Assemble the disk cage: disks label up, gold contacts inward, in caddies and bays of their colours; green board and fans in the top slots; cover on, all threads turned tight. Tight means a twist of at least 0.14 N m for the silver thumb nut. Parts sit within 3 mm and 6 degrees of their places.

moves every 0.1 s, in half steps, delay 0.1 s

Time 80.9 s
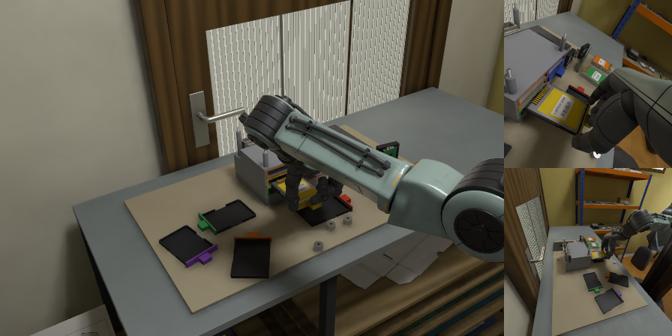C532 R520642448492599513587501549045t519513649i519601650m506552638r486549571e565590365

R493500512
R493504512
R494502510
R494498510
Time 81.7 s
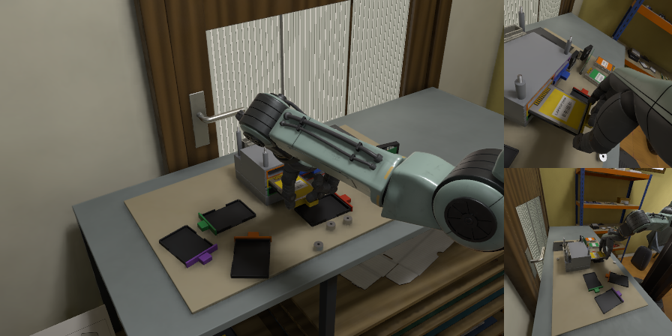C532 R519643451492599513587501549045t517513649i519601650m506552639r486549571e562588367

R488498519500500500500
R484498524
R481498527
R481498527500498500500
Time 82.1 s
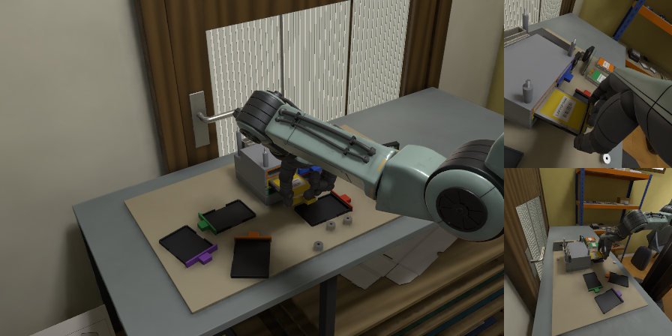C532 R517643454492599513588501548045t515513648i519601650m506552639r486549571e560586370

R481498527
R484498526500500500500
R484498524
hold
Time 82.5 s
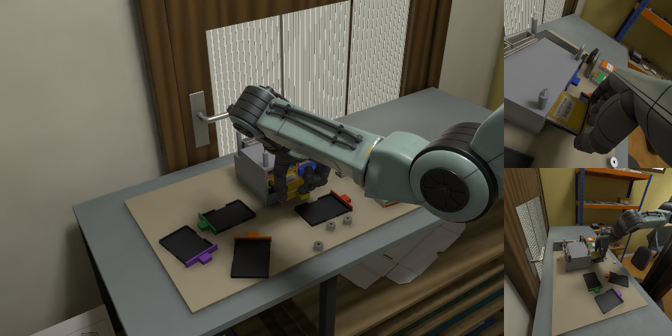C532 R515643458493599512588501548045t515513648i519601650m506552639r486549571e557582374

R492498510
hold
hold
R496500505t505528496i503473497m500501500
Rt502509500i501491500
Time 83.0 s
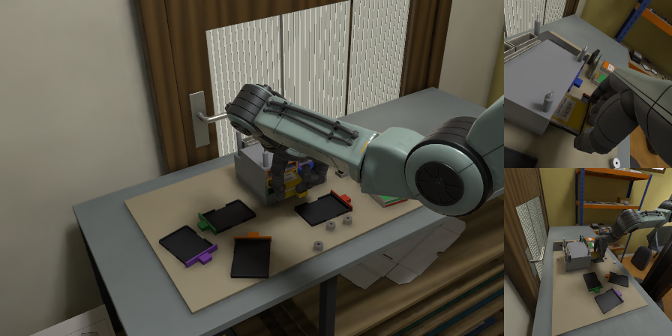C532 R514643459493599512588501548045t515513648i518601650m506553639r486549571e555581375

R497500503t500499500i500501500m500500501
Rm500500501
R501504498506498502500
R506506490510498506500t501499500i501500500
R512506481518498509500t502498500i500502500m500494483r500500503
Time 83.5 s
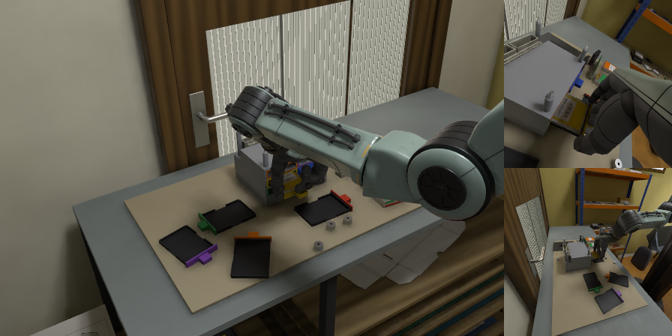C532 R514643459491599515587500549048t515511648i518604650m506552639r486549571e556582374

R516506476520498510500t503493500i500507500m501495463r500499506
R515506478518498509500t504493500i501509500m501499459r500499507
R512506485514498508500t503496500i501505500m501504472r500500505
R507504494t502500500i501500500m501505487r500500503
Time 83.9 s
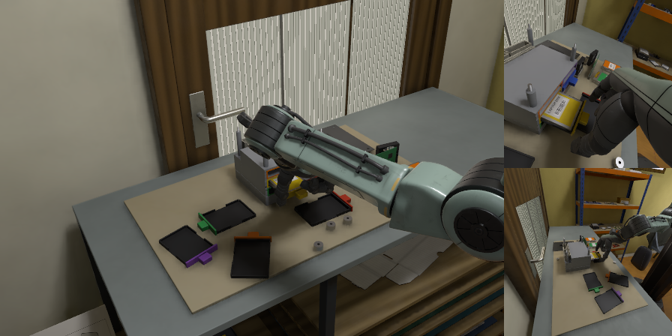C532 R517644456484595528586500550056t518505649i519611650m507548600r486548577e565590365

R501502498502500501500i500497500m500503494r500500502
Rt500502500i500497500
Rt500501500i500497500m500501498
Ri500497500
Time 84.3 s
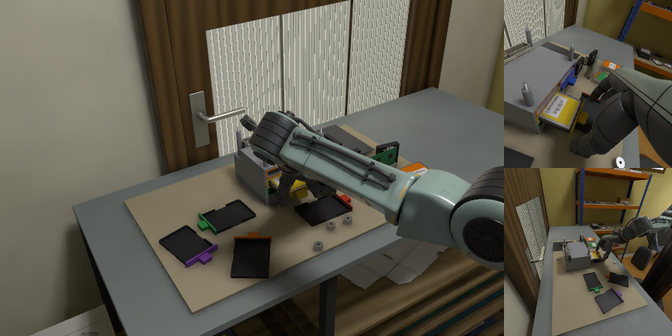C532 R517644455483594529586500550055t519506648i520609650m508552591r486548579e567591362

hold
hold
R500498500
hold
hold
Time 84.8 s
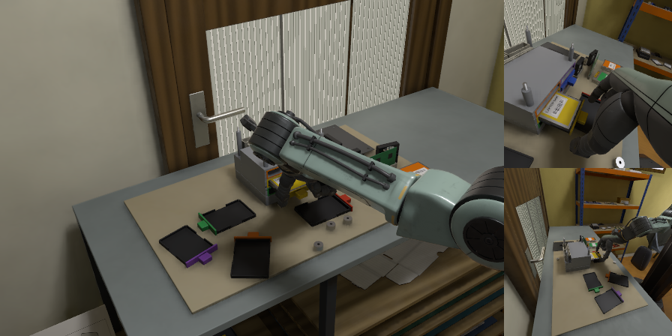C532 R517644455483594529586500550054t520506648i520607650m508552590r486548579e567591362

hold
Rt500504500i500497500
R499500502t500508500i500493500
Rt500511500i500490500
Rt500511500i500489500
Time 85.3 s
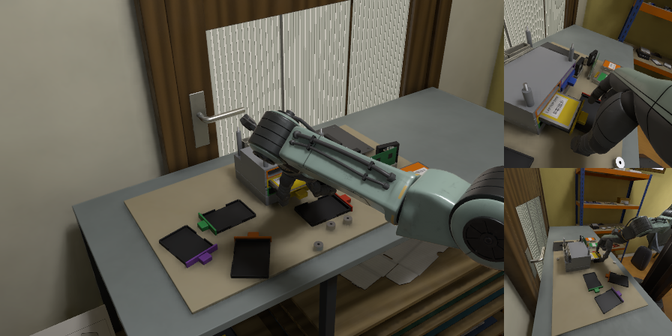C532 R517644455483594529586500550047t520511649i520602650m508552590r486548579e567591362

R500500500t500511500i500489500
R499500502t500503500i500496500m500500499
R499500504t501514498i502486498m500500497r500501497
R495500507t500499500i500498500m500501500r500500501
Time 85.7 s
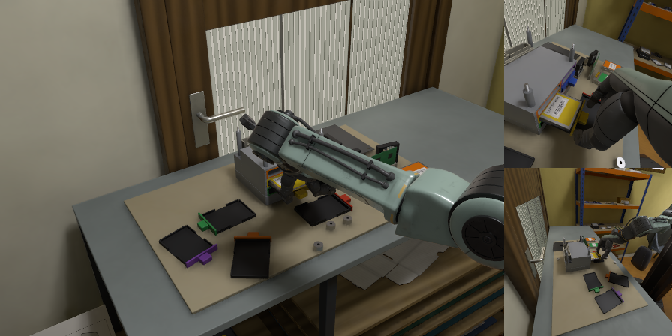C532 R517644456483594529586500550032t520521649i520591650m508552589r486548579e566591363

R491500513t500501500i499499500m500500501r500500501
R487498523
R481496531
R477496538t503497501i500504500
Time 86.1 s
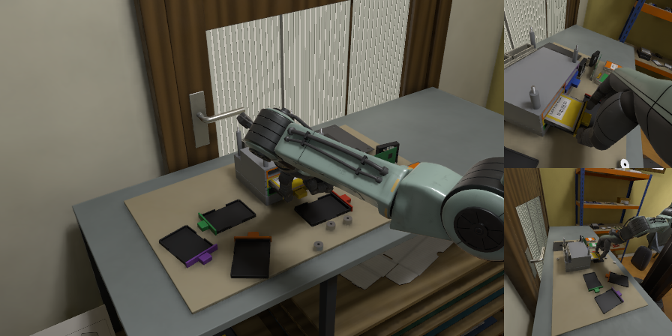C532 R515644458483594529586500550024t517526648i519586650m508552590r486548580e564590365

R476498540t504496502i500504501
R479498539
R479496537t505495501i500504501
R481498533i500505501
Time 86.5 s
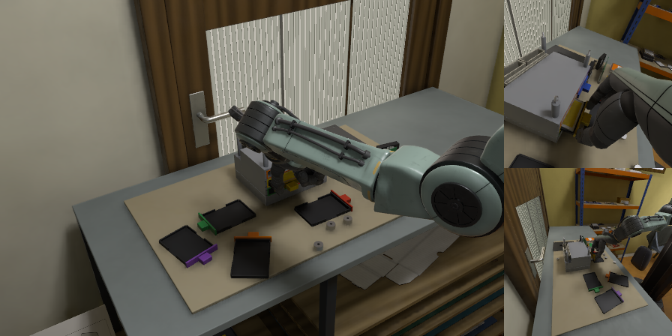C532 R511644465484594529586500550025t517525649i519587650m508552590r486548580e559585371

R485498528t505495500
R489498522t505495501
R492500514i500504500
Rt505496501i500504500
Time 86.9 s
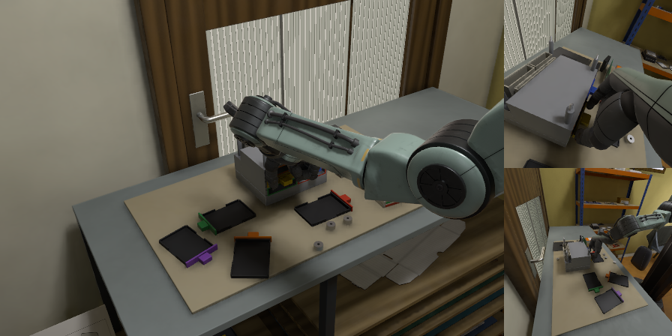C532 R509644469484594529586500550028t518523649i519588650m508552590r486548580e556581375

Rt505497500
hold
Rt506497500
R495500509i501503500
Ri501502500
R495498509t506498500
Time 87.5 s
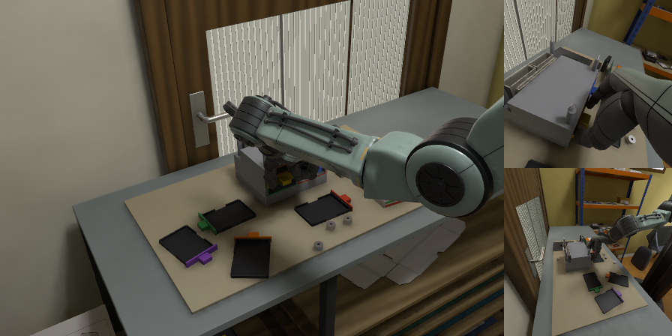C532 R509644469483594529586500550029t519523649i519590650m508552590r486548580e556581375

Rt503499500i500501500
Rt502504500i501495500m500500498r500500498
Rt501509499i501491499m500499496r500500496
R496498505m500500497
R505496491t502502500i501497500r500500499
R513490477500494500500t501489501i500509500m500500502r500500502
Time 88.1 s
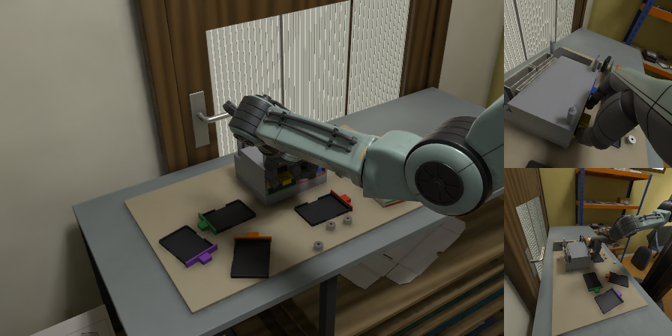C532 R509644469484594529587500550023t518528648i519587650m508552587r486548577e556581375

R520484471495476496500t500480501i499519501m500500503r500500503
R522476476492458493500t500482500r500500503
R525474486490448492500i500509500
R528478494489442489500m500501501
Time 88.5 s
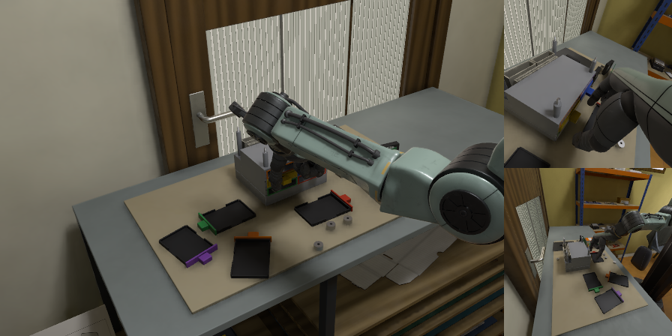C532 R512640464481596523576499564044t519513649i519601651m508552589r486548579e564588368

R529482496490440487500t500499500
R532484500492440486500
R538488502495442485500
R541492505498442484500
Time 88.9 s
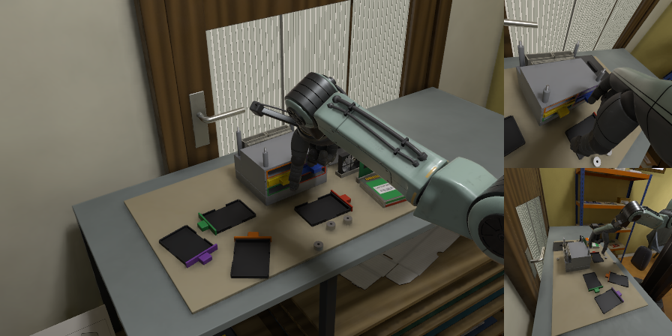C532 R519636462484598507541500591050t519508648i519603650m508553590r486548580e574594364

R544496508499442485500
R547500512499444487500
R549502512501446485500
R551504513503446486500
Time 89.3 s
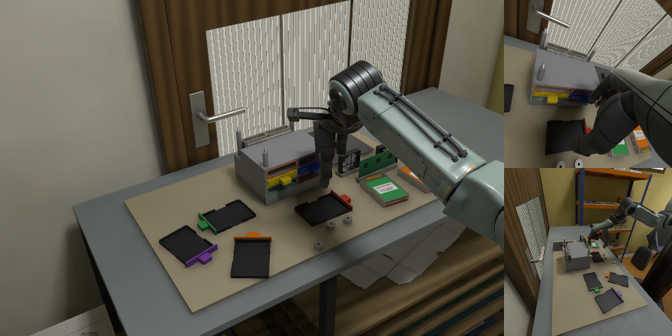C532 R529635464493600501498499600050t519509649i519603650m508553590r486548580e582596362

R554508515503448486500
R556508517505450487500
R557512520507450488500
R559514520507450488500
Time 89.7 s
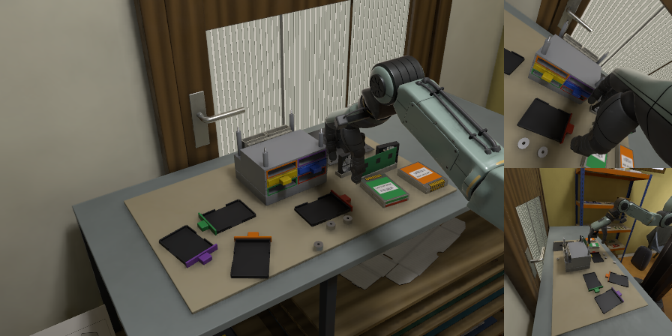C532 R541636467503600503459499591050t519509649i519603650m508553590r486548580e588597362

R559514520506450490500
R557514520508450490500
R557514518510450491500
R557514518512450492500
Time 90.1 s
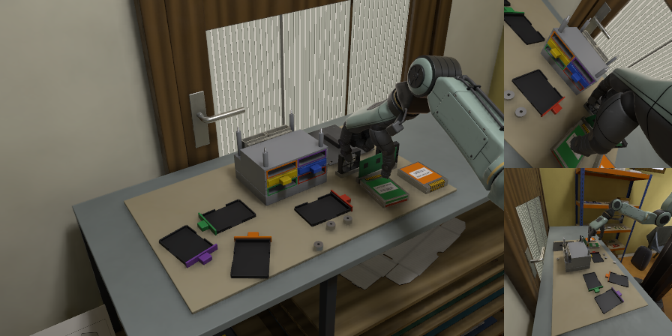C532 R553639472509599511428499569050t519509649i519603650m508553590r486548580e593596366

R557514518514448492500
R556514517513448494500
R556514517513448494500
R557514518513446494500
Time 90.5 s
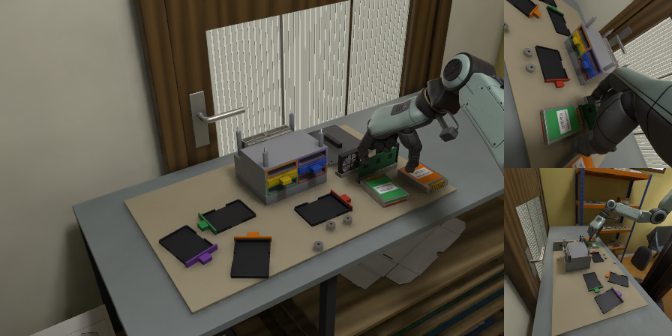C532 R566642476507597524407498536050t519509649i519603650m508553590r486548580e598595371

R557514518514444497500
R556514517515444499500
R556514517515444501500
R554514516513446501500
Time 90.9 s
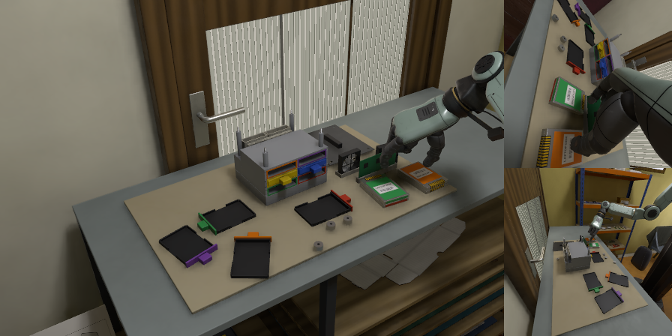C532 R578645480496593535400498495050t519509649i519603650m508553590r486548580e604590381

R549514517512450502500
R536510512509460504500
R523504507506474502500
R510502502503486499500
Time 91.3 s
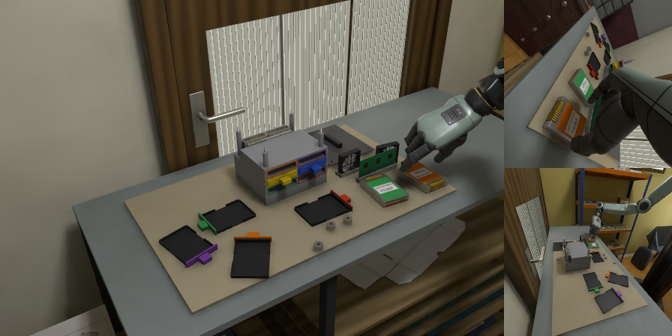C532 R587648484479590540409497459050t519509649i519603650m508553590r486548580e611580395

hold
R500500500
hold
R500502500
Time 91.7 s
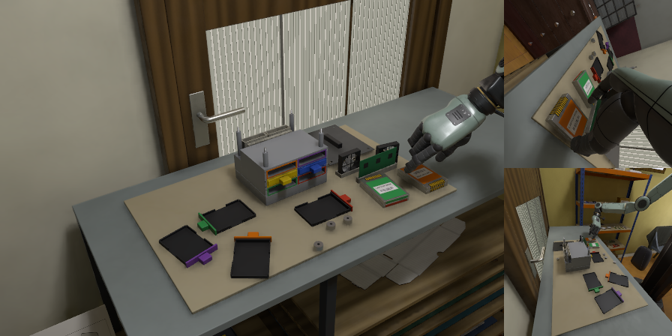C532 R589648484477589539412498453050t519509649i519603650m508553590r486548580e612578397

R499514502
R497528501
R497532501
R500530500
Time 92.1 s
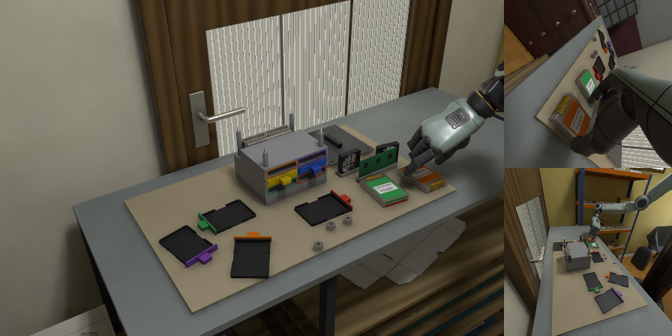C532 R589651484477589539412498453050t519509649i519603650m508553590r486548580e612577399

R502518501
hold
hold
hold
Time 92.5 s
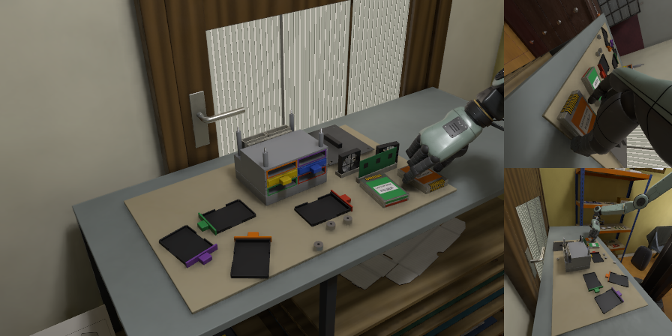C532 R589655485477589539412498453050t519509649i519603650m508553590r486548580e613575400

R498500499t500502500
Rt500506500i500496500
hold
Rt500505500i500496500
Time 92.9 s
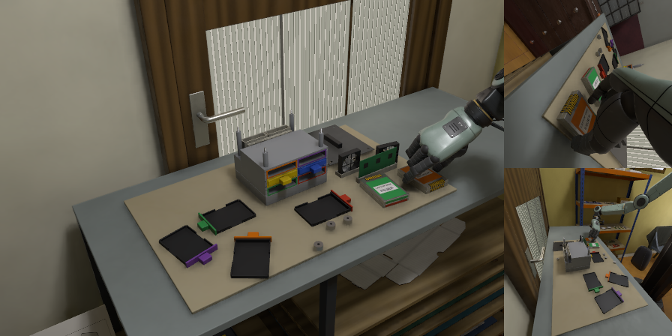C532 R588655485477589539412498453046t519512649i519601650m508553590r486548580e613575400

Rt500505500i500496500
Ri500496500
Rt500504500i500495500
Rt500504500m500500499r500500499
Rt501512499i502488499m500499496r500500496
Rt501519498i502482498
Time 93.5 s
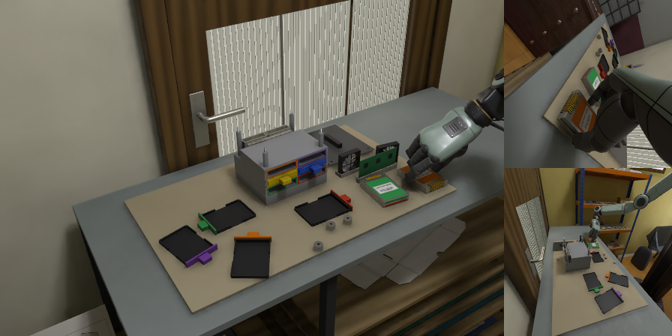C532 R588655485477589539412498453040t519516649i519597650m508553590r486548580e613575400

Rm500500496r500500496
Rt501520497i501481497m500500496r500500497
Rm500500496r500500497
Rm500500496r500500497
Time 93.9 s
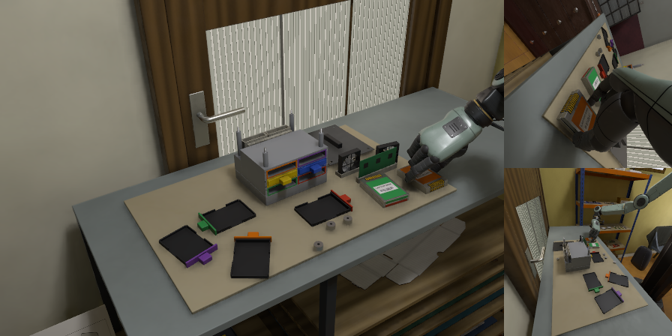C532 R589655485477589539412498453038t519517649i520596650m508552585r486548575e613575400

Rm500500496r500501497
R500498500
R498484499m500500496r500501497
R495470496502502501500
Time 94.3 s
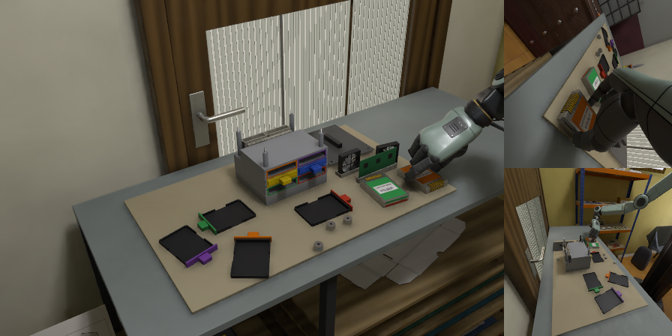C532 R588655485477589539412498453038t519517649i519596650m508552580r486549571e613575400

R476470484502504501500m500501497r500501497
R455476472500506500500
R438480461500510500500
R426486454503512499500i503481498m500501499r500501499
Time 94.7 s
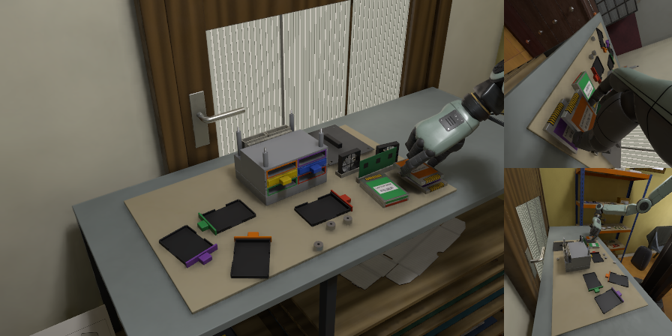C532 R584649482479589540410498456038t519517649i519596650m508553576r486550568e609582392

R418490451503512499500
R408490445502514501500
R398490437504516501500
R391494432504516500500
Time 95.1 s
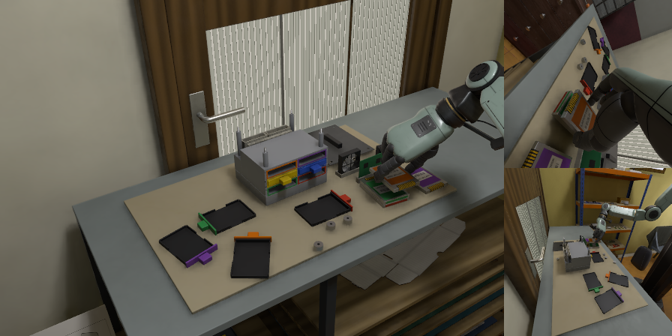C532 R566646471484589543406500465038t519518649i520596650m508554575r486551567e601593375

R391496432503516499500
R390498434502516501500
R390502434504516501500
R392506435503516499500
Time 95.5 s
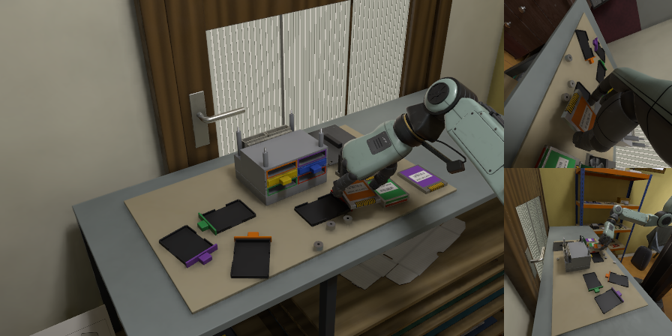C532 R542645456491588547402502478038t519518649i520596650m508554575r486551567e595599358

R392508435503516499500
R394508436502516501500
R398512437502514501500
R402514443503514499500
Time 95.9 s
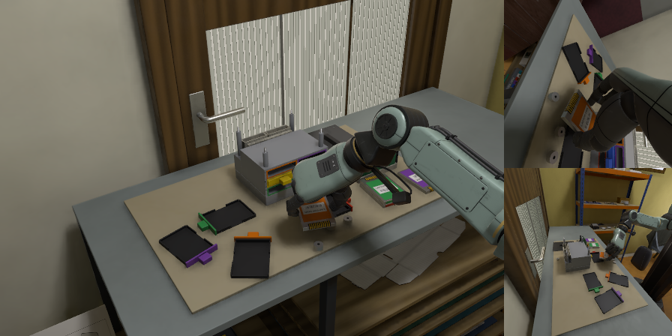C532 R519647442499587549400504491038t519518649i520596650m508554575r486551567e592601347

R408516445503514499500
R414516450502512501500
R421516455502510501500
R439512464500508500500
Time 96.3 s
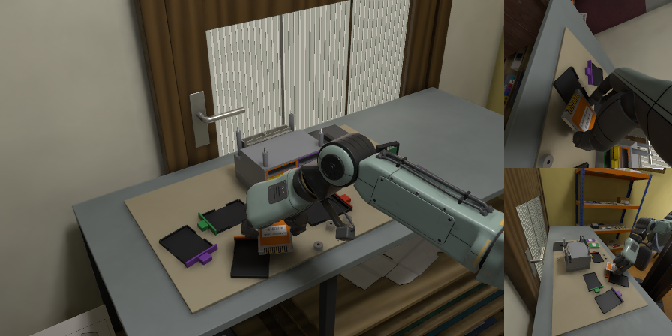C532 R499650430506586550400505502038t519518649i520596650m508554575r486551567e587600345

R460508476500506500500
R479504488
hold
hold
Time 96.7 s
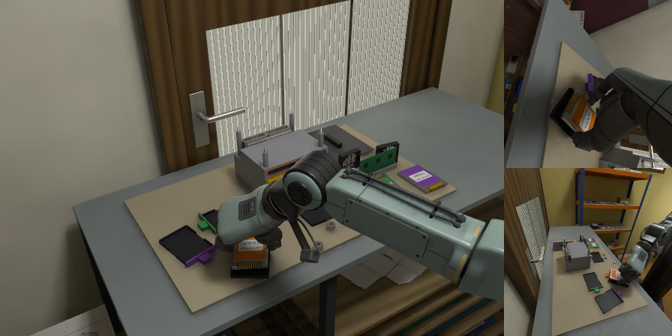C532 R489652424509586550400506507038t519518649i520596650m508554575r486551567e583600346

hold
R500500500
R500502500
R502508501
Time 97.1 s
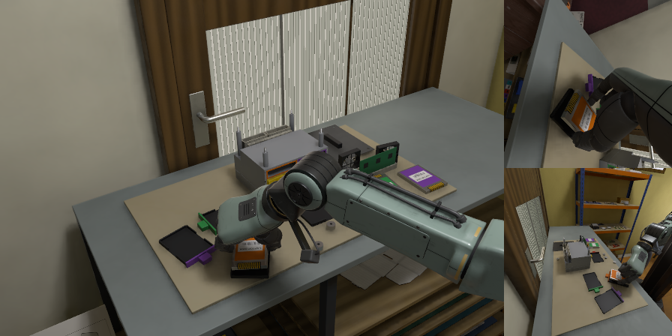C532 R489652424508586550400505507038t519518649i520596650m508554575r486551567e583600346

R504514501499502502500
R503514499
R499510497
R495504496
